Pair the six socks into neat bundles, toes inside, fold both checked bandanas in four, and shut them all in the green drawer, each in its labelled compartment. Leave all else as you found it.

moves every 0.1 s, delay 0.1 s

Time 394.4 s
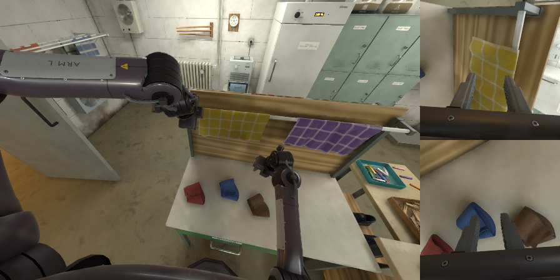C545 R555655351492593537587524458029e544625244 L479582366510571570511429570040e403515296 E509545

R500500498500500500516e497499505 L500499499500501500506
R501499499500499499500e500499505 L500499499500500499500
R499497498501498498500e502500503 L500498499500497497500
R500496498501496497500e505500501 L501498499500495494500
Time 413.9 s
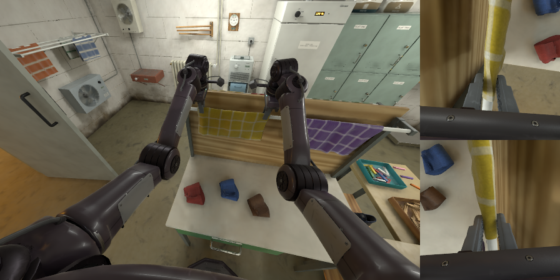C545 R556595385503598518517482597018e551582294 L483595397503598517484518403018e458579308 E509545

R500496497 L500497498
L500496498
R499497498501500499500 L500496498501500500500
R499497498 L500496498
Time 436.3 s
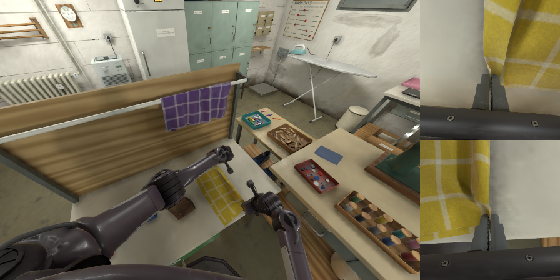C545 R537683320481592533586500551002e548627214 L500683385476588541414500449002e462598297 E509545

hold
hold
hold
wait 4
R499500500e507501504
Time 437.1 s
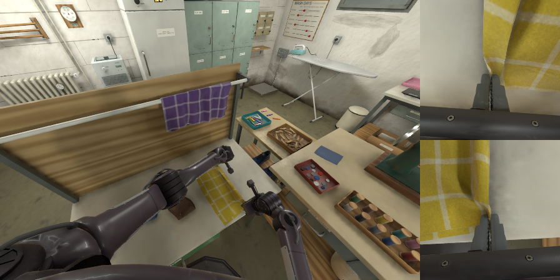C545 R538683320481592533586500551002e549627214 L500683385476588541414500449002e463597297 E509545

Re519501506
Re527500508
R499499499e530498509
R499499499e532497511
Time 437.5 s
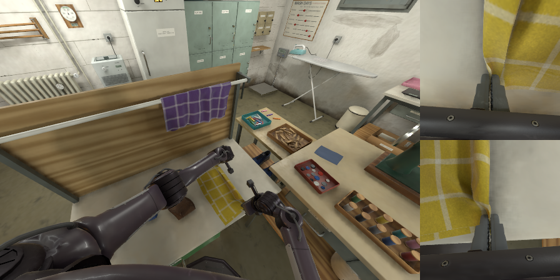C545 R538683320481593533586500551002e556627216 L500683385476588541414500449002e462597297 E509545

Re533496512
Re533494514
Re533491515
Re533489516
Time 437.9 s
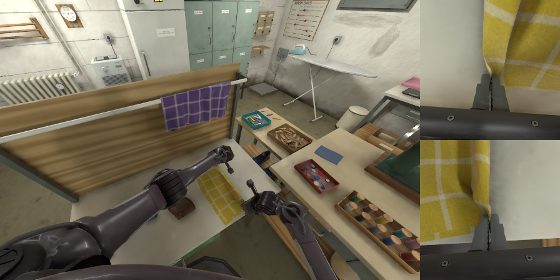C545 R538683320481593533586500551002e571624220 L500683385476588541414500449002e462597297 E509545

Re532488518
Re530486519
Re529484520
Re527483521
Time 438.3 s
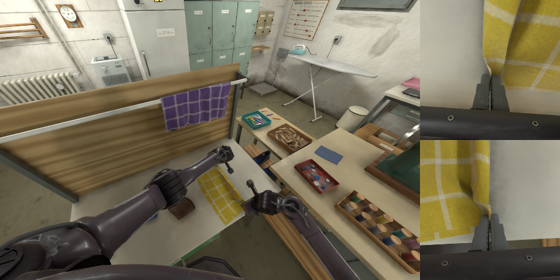C545 R538683320481593533586500551002e585619226 L500683385476588541414500449002e462597297 E509545

Re524483521
Re521482521
Re519481521
Re517480522
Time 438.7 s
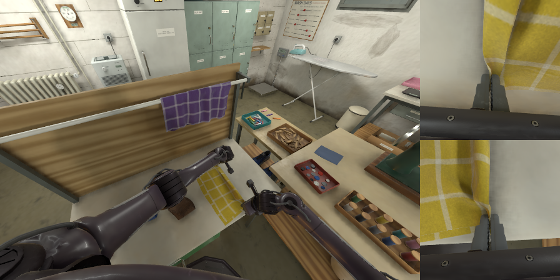C545 R538683320481593533586500551002e596611235 L500683385476588541414500449002e462597297 E509545

Re515480522
Re513481522
Re511481521
R499499499499500500540e509481521 L498499498500500500540
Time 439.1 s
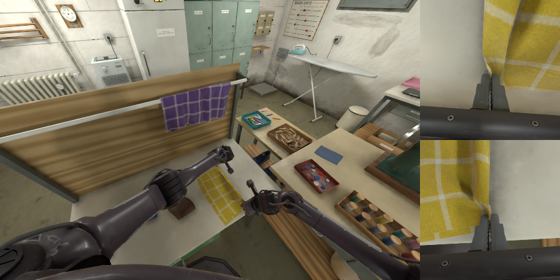C545 R538683320481593533586500551002e604602243 L500683385476588541414500449002e462597297 E509545

R499499499499500500540e505487515 L498499498500500500540
R500500499500500500540e501495506 L498499498500500500540
R499500498500500500540 L498499498500500500540
R499499498500500500540 L498499498500500500540
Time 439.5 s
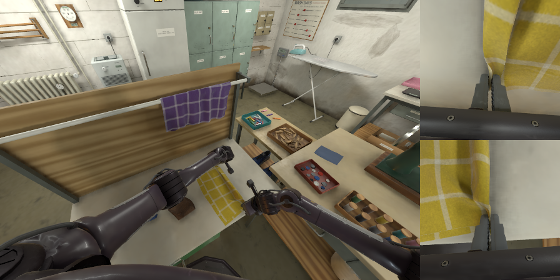C545 R538683320481593532586500551006e607597249 L500684385476588540414500449012e462597297 E509545

R498499499500500500532
hold
hold
R499499500
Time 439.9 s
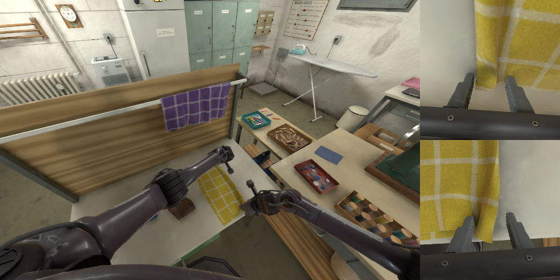C545 R538683320481593532586500551045e606597249 L500684385476588540414499449045e463597297 E509545

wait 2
R499499499 L497498498
hold
R498499498 L497498497
R497498498 L498497497
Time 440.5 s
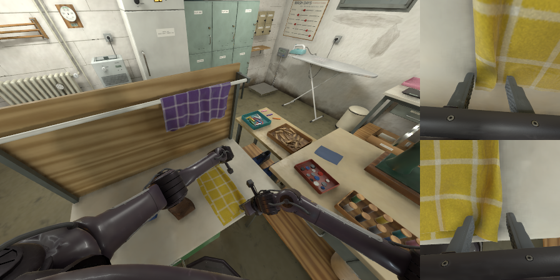C545 R538683320481593532586500551045e606597249 L500684385476588540414499449045e462597297 E509545

R497497498 L497496497
R497495498 L496494496
R496492497 L495491495
R496489497 L496488494
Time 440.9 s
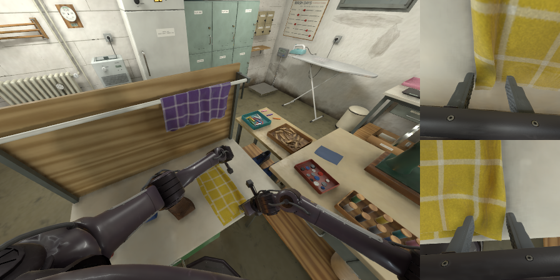C545 R537683319481593532586500551045e606597249 L499683384476588540414499449045e459599297 E509545

R496485497 L495484494
R495481497 L495481492
R495477497 L494477490
R494474497 L492475488
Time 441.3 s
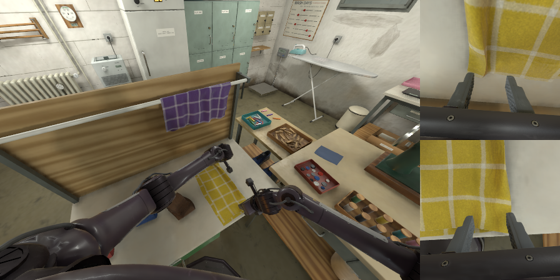C545 R535676318481593532586500551045e607595249 L498676382476588540414500449045e451603296 E509545

R494472497 L491472488
R493471496 L491471487
R494473496 L491473487
R495477497 L492476488
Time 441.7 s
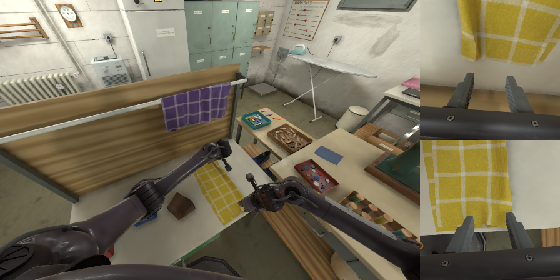C545 R533664317481593532586500551045e608593251 L495664377476588541414500450045e443608292 E509545

R496483497 L494482491
R496488498 L496488494
R497493499 L498494497
hold
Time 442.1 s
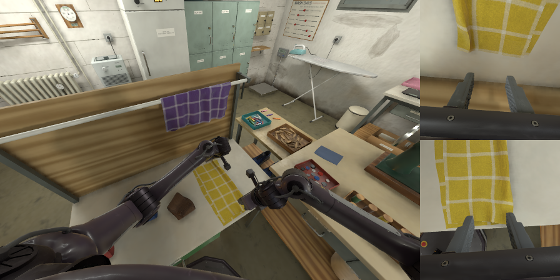C545 R532656316481593532586500551045e608592253 L492656373476588540414500449045e440610290 E509545

L499499499
hold
hold
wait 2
L498500499
